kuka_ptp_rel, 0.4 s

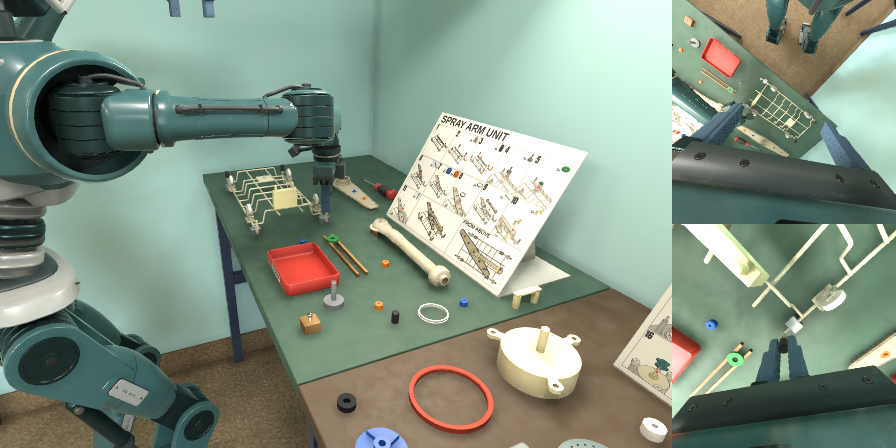R joints 88 33 -101 74 -89 77 -82, 556 -205 56, 1 0 -100, 84 54 1, 12. L joints 141 3 -93 66 -42 110 -109, 351 -27 493, 0 2 -100, -1 100 2, 110. Torso joints 391. Base. Camera -179 -884 466, 68 60 -42, 66 -75 0

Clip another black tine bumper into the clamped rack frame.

R: PTP_REL {A1 -0.87, A2 -0.27, A3 -0.22, A4 -0.43, A5 -0.43, A6 -0.85, A7 -0.04}
R: GRIP(0.0)
